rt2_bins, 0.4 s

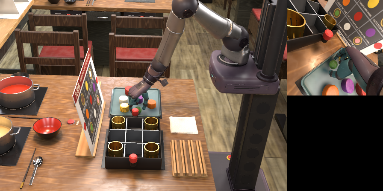R 483 86 31, -1 0 -100, 91 43 -1, 28, tips 14 17 125, 15 77 125, 6 43 74, -9 40 65, -21 39 59. Base. Camera 473 1589 1060, -1 -84 -54, -100 -1 3

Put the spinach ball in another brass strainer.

0 128 128 128 128 128 128 204 129 134 128 128 124 128 128 128 128 128 128 128 128 128 128 128 128 128
